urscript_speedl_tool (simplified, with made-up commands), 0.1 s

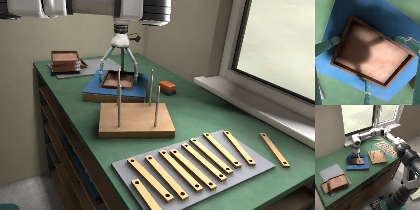R -133 432 1135, 0 100 3, -2 3 -100, 150, tips 0 -79 199, 68 39 199, -74 43 199. Base. Camera 1290, 4 44 90, 100 -8 0

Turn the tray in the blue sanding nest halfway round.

speedl(in_tool([0.000, 0.000, 0.000, 0.00, 0.00, 0.00]), a=5)
rq_move(62)
set_thumb([0.000, 0.063, -0.001])
set_index([-0.073, -0.040, 0.005])
set_middle([0.063, -0.038, 0.001])
set_base([0.000, 0.000, 0.00])
